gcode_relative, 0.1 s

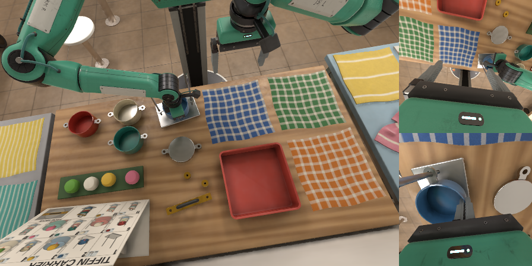R 442 -112 53, 0 0 -100, 98 19 0, 2. L 492 95 378, 0 0 -100, 0 -100 0, 110. Base. Camera 816 -29 763, -36 -1 -93, 14 99 -6

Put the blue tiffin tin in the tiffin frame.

T1 G91 G1 X0.0 Y-0.5 Z-1.3 A0.0 B0.0 C0.0 S0.0
